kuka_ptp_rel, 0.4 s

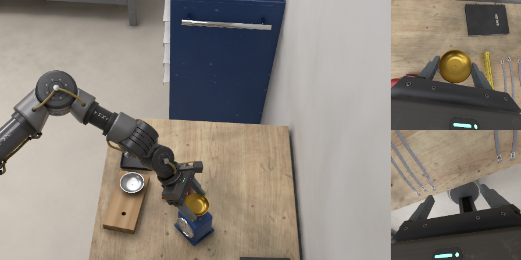R joints 132 -13 -131 101 -33 32 -155, 456 33 169, 0 0 -100, 0 -100 0, 110. L joints -55 120 35 89 -33 4 114, 632 528 144, 57 -7 -82, -12 -99 1, 73. Torso joints 737. Camera 727 -286 1508, -9 62 -78, 98 19 4

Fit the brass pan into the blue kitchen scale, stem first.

R: PTP_REL {A1 -0.01, A2 -0.03, A3 0.00, A4 -0.05, A5 -0.01, A6 0.03, A7 0.00}
L: PTP_REL {A1 -0.87, A2 -0.06, A3 -0.02, A4 -0.17, A5 0.78, A6 -0.27, A7 -0.15}
L: GRIP(63.6)
